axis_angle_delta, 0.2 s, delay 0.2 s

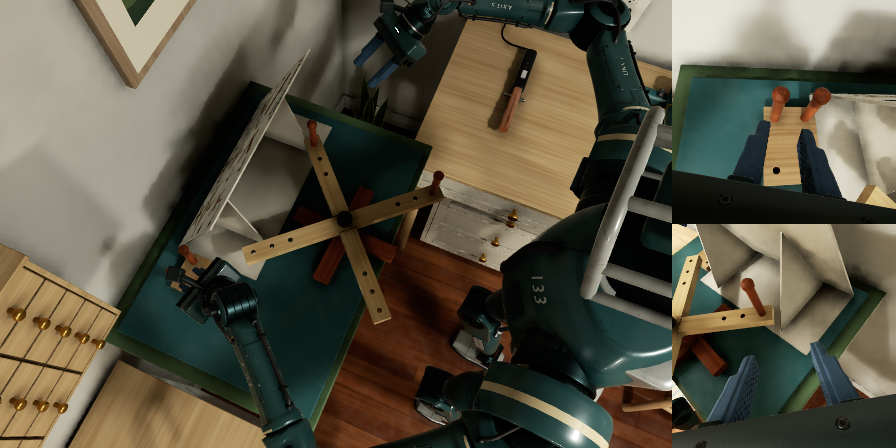R 569 -279 217, 43 61 -67, 82 -58 0, 51. L 662 262 139, 69 -7 -72, -12 -99 -2, 28. Base. Camera 272 360 1117, 19 -32 -93, -87 -48 -2

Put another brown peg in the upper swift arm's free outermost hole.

right position: 0.0 0.0 0.0
left position: 1.1 0.4 -0.2; rotation: 0.15 -0.91 0.38 0.6
base: 0.0 0.0 0.0
